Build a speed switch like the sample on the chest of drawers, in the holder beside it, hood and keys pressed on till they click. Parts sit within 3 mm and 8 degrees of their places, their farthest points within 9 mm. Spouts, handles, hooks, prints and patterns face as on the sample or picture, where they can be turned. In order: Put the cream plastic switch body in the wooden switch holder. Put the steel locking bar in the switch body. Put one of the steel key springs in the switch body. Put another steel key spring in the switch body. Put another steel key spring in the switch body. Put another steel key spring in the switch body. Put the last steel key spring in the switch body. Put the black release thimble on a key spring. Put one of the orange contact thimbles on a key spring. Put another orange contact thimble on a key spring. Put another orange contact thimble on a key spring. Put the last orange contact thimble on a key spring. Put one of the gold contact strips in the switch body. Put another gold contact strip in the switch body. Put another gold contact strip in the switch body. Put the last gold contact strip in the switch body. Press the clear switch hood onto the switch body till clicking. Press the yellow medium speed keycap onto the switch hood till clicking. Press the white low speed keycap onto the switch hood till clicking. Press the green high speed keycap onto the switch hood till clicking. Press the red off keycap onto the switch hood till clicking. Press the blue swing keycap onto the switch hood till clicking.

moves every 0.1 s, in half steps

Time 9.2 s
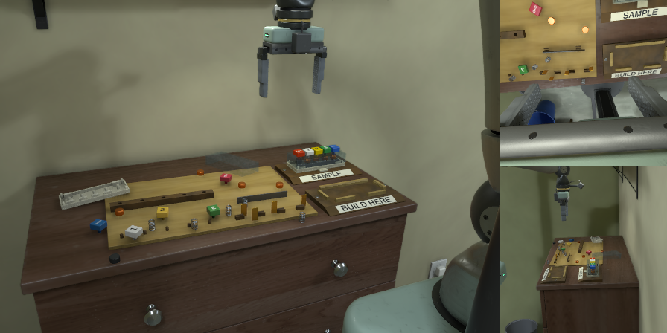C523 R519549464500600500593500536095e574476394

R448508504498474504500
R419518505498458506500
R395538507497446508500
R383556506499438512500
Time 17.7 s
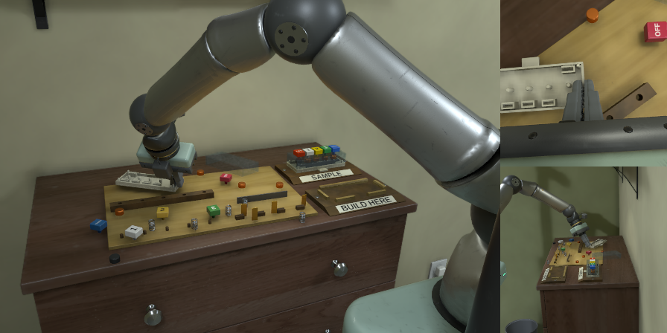C523 R459603469510584554597503478002e515509387

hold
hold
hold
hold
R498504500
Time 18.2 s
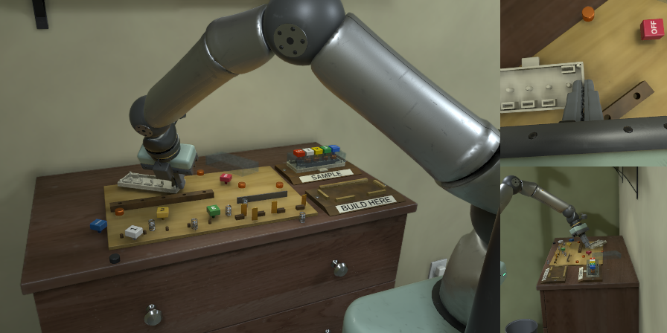C523 R460603469511584553597502477002e514509387

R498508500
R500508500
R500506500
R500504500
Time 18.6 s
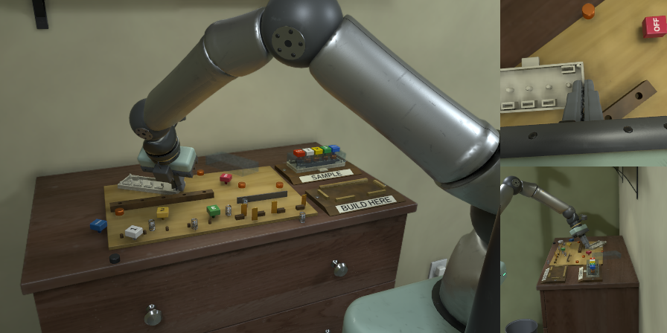C523 R460605469511584553597502477002e514510387

R500506500
hold
R500500500
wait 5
R500500500500500500510
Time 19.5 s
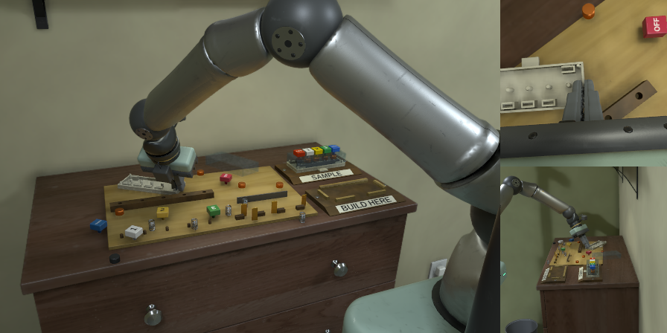C523 R460605469511584553597502477003e514510387

R500500500500500500508
hold
hold
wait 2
R500490500
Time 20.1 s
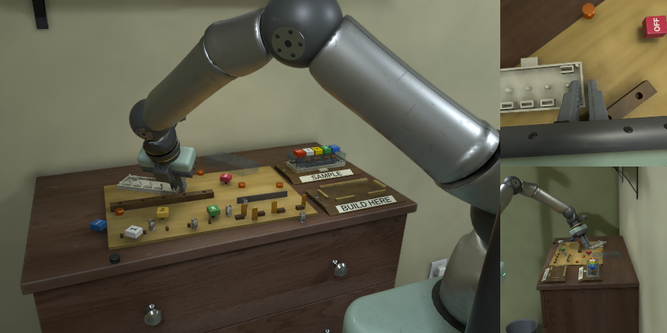C523 R460605469511584553597502477009e514510387

R498480500500498500500
R498468502498494496500
R496464504493488493500
R487476511483470487500
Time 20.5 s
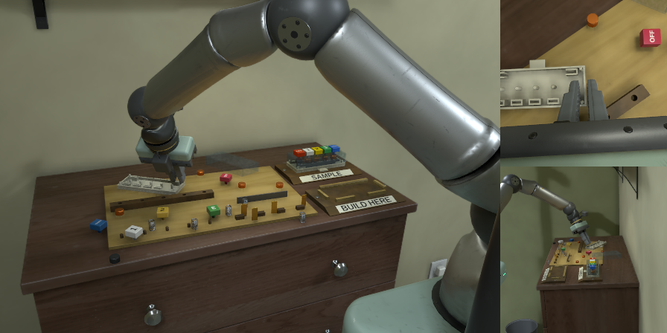C523 R459598469510585552598499482009e516507389

R481494516474450478507
R476502522468436473500
R474504522466428473500
R472504522466422477500
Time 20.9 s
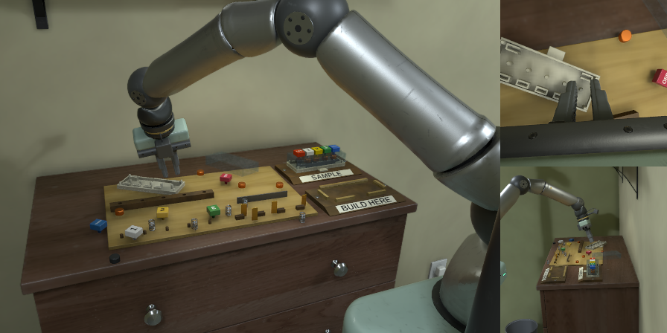C523 R454598473507593535594482529016e519510405

R470502522465420483500
R472502522467420489500
R472502522469420491500
R474502520470424495500
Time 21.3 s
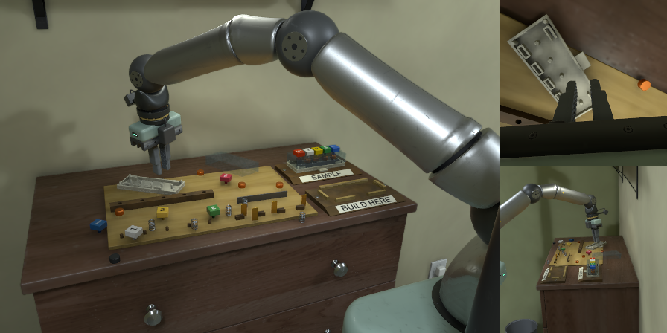C523 R448598478502599513557488581016e520521422

R478502518476434500500
R487502513484456501500
R492502505492476501500
hold
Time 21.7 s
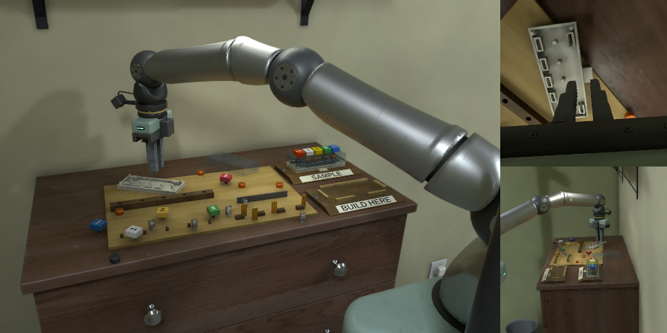C523 R444598481500600500525500597016e519534430

R500498500500498500500
hold
hold
R498510498500500500500
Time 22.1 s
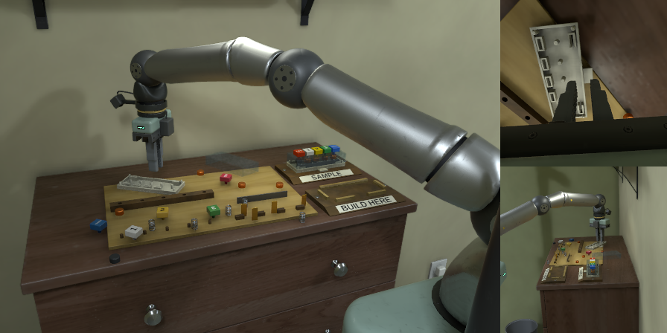C523 R444598481500600500524500597016e519534430

R498520498
R498528498
R500530500
R500524500500498500500
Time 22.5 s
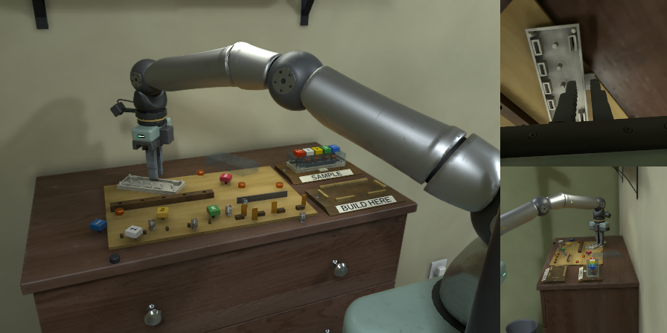C523 R444604481500600500524500597016e518536430

R500514500
R500506500
hold
R500500500500500500484
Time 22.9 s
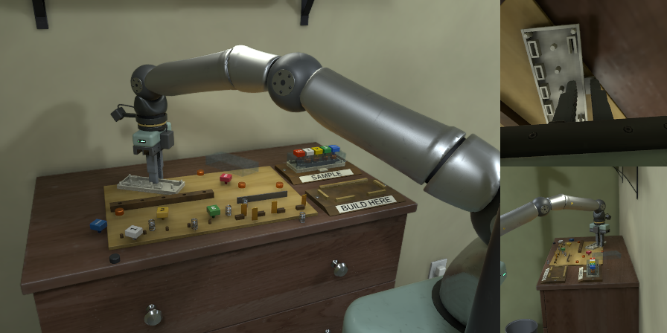C523 R444606481500600500523500597016e518536430

hold
hold
hold
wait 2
R500490500
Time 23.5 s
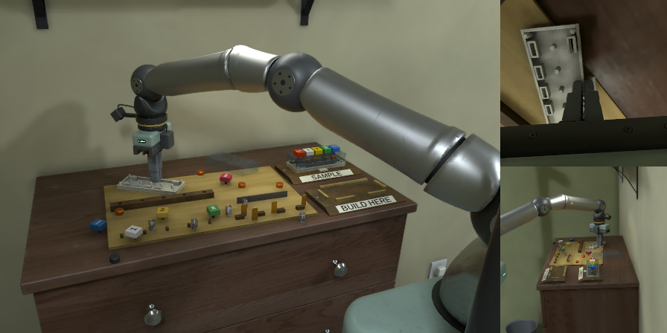C523 R444606481500600500523500597002e518536430

R500478500500502500500
R504460498500504500500
R516446497500510500500
R545452494500528500500
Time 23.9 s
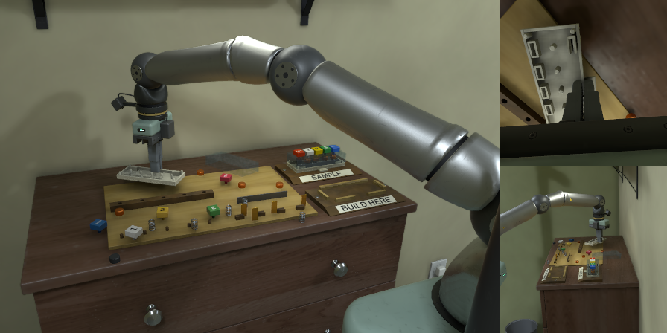C523 R446598480500600500527500596002e520531429

R575468488500546500500
R602482484500562500500
R616494482498572500500
R624500480498574500500
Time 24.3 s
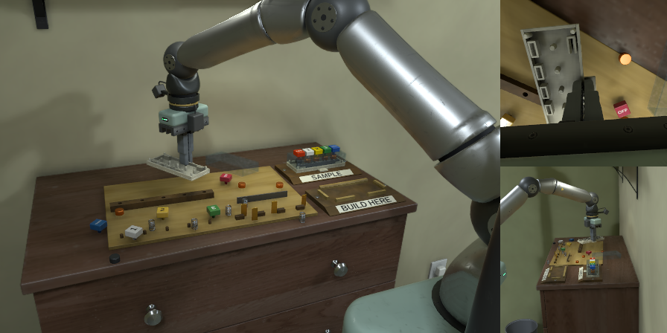C523 R466593477499600500566500575002e534507424

R624500480498574498500
R624500480498576498500
R622502480498576500500
R622500480500576500500
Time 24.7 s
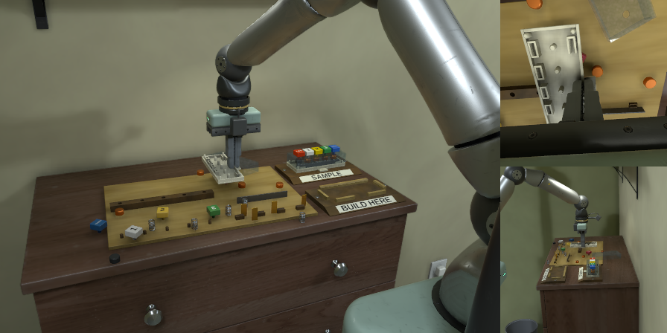C523 R494593473499600500596501526002e548492415

R622500480500576498500
R620500480498574498500
R620500482498574500500
R622500482500576500500
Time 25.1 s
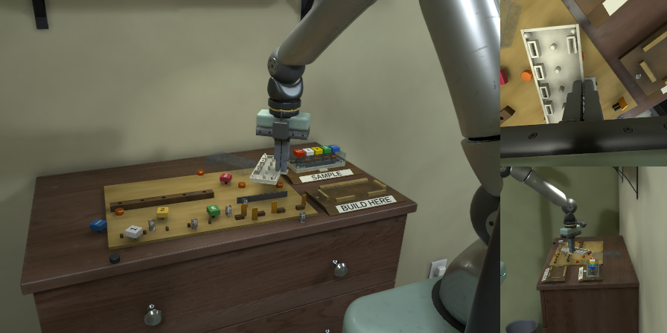C523 R521593469499600500595501469002e560483406

R622500480500576498500
R622500480498574498500
R618504482498572500500
R606518485500566500500
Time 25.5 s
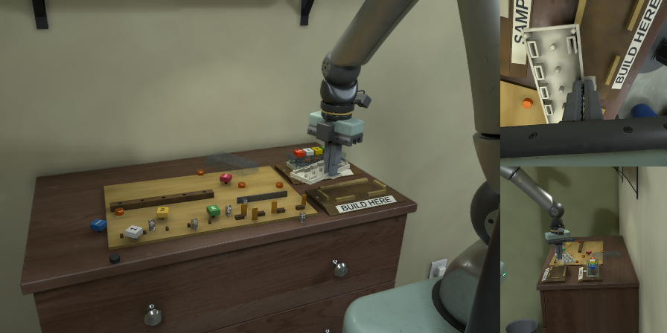C523 R548594465499600500562500422002e570478399

R587530487500554498500
R555526491500534498500
R526518496500518500500
R510508499
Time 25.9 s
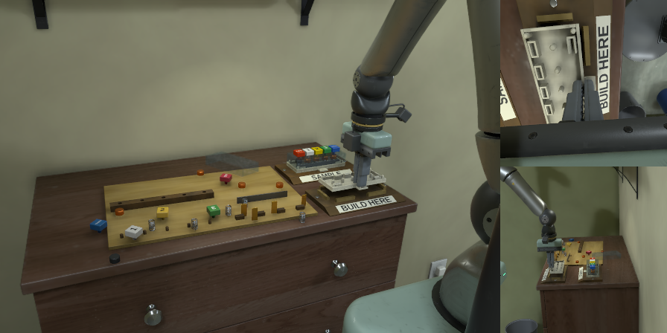C523 R561599463500600500537500407002e573477399

R502502500
hold
hold
hold
R498502500
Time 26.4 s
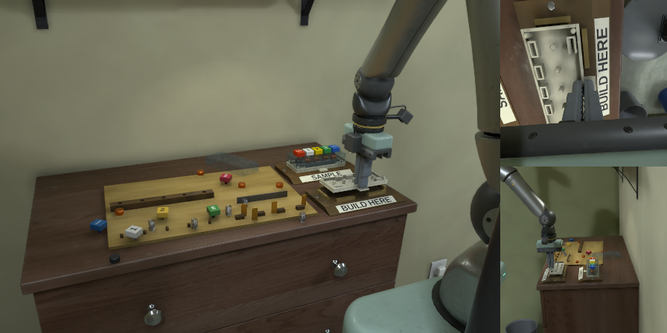C523 R561600463500600500537500407002e573477400

R498504500
R500508500
R500510500
R500510500
